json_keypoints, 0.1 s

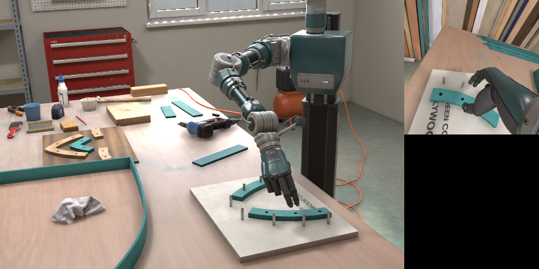R 710 106 83, -4 33 -94, 93 35 8, 50, tips 15 14 125, 23 79 126, 6 80 125, -10 40 66, -21 39 60. Base. Camera 1893 429 684, -85 -42 -32, -43 90 -4
{"arm": {"points": [714.7, 66.2, 196.7, 677.0, 93.4, 80.6, 742.4, 118.0, 86.3], "thumb": [15.0, 14.2, 124.7], "index": [23.3, 78.9, 125.7], "middle": [6.1, 79.7, 125.5], "ring": [-9.8, 40.2, 66.2], "little": [-21.1, 39.4, 59.6]}, "base": [0.0, 0.0, 0.000]}

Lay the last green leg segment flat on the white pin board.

{"arm": {"points": [712.5, 68.0, 196.5, 674.0, 89.2, 79.5, 738.5, 116.1, 84.1], "thumb": [15.1, 14.6, 124.7], "index": [23.6, 78.6, 125.5], "middle": [6.0, 79.2, 125.4], "ring": [-9.9, 40.2, 66.3], "little": [-20.8, 39.4, 58.9]}, "base": [0.1, 0.1, 0.000]}
